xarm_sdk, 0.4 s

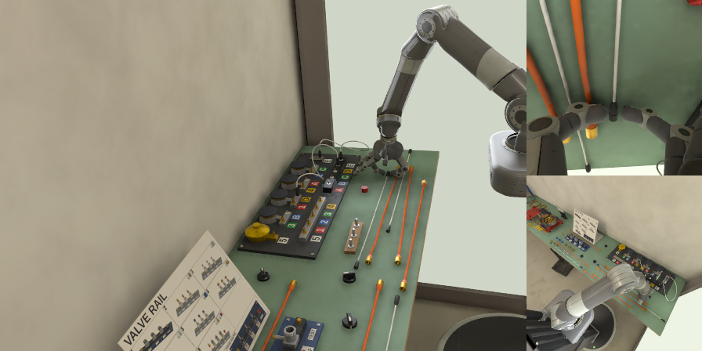R 508 -337 9, 6 -24 -97, 100 -5 7, 18, tips 0 -22 158, 30 124 157, 0 20 160, -30 120 161. Base. Camera 273 1548 1019, 33 -82 -46, -94 -32 -12
arm.set_servo_cartesian([507.8, -336.8, 8.6, 175.8, 13.8, 86.4])
arm.set_gripper_position(102)
arm.move_thumb(0.0, -22.0, 157.8)
arm.move_index(30.3, 124.4, 157.1)
arm.move_middle(0.0, 19.5, 160.3)
arm.move_ring(-30.3, 120.3, 160.9)
base.move(0.0, 0.0, 0.0)

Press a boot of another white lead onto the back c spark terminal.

arm.set_servo_cartesian([507.6, -339.7, 4.5, 175.3, 13.8, 86.5])
arm.set_gripper_position(27)
arm.move_thumb(0.0, -16.6, 158.1)
arm.move_index(30.3, 124.6, 157.3)
arm.move_middle(0.0, 11.4, 160.2)
arm.move_ring(-30.3, 124.8, 157.3)
